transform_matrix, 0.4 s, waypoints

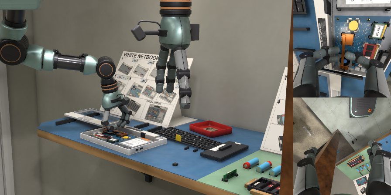R 365 -368 304, 0 0 -100, 0 100 0, 126, tips 0 -75 146, 12 74 147, -12 74 147. L 360 356 31, 19 8 -98, -83 -52 -20, 10, tips 0 14 129, 12 -13 131, -12 -13 131. Base. Camera 138 -1166 467, 21 96 -20, 98 -21 0
right matrix: -1.000 -0.001 -0.002 0.365 -0.001 1.000 0.002 -0.368 0.002 0.002 -1.000 0.304; gripper: 0.126; thumb: 0.000 -0.075 0.146; index: 0.012 0.074 0.147; middle: -0.012 0.074 0.147
left matrix: 0.523 -0.830 0.193 0.360 -0.852 -0.518 0.077 0.356 0.036 -0.205 -0.978 0.031; gripper: 0.010; thumb: 0.000 0.014 0.129; index: 0.012 -0.013 0.131; middle: -0.012 -0.013 0.131
base: 0.000 0.000 0.000

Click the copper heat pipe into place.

right matrix: -1.000 -0.001 -0.003 0.365 -0.001 1.000 0.001 -0.368 0.003 0.001 -1.000 0.304
left matrix: 0.530 -0.837 0.132 0.369 -0.848 -0.524 0.083 0.329 0.000 -0.155 -0.988 0.019; gripper: 0.000; thumb: 0.000 0.008 0.129; index: 0.012 -0.005 0.131; middle: -0.012 -0.005 0.131
